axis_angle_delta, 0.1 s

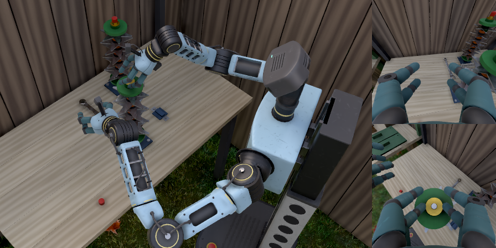R 583 42 379, 56 33 -76, 51 -86 0, 38, tips 19 -27 131, 19 27 131, -19 24 131, -19 -24 131. L 605 218 360, 78 -38 -50, -44 -90 0, 54, tips 19 35 131, 19 -35 131, -19 -35 131, -19 35 131. Base. Camera 20 885 1429, 22 -57 -79, -90 -43 5

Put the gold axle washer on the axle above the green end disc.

right position: 0.0 0.0 -0.1; gripper: 4.8; thumb: 0.0 -0.5 0.0; index: 0.0 0.5 0.0; middle: 0.0 0.7 0.0; ring: 0.0 -0.7 0.0
left gripper: 5.4; index: 0.0 0.0 0.0; middle: 0.0 0.0 0.0; ring: 0.0 0.0 0.0
base: 0.0 0.0 0.0
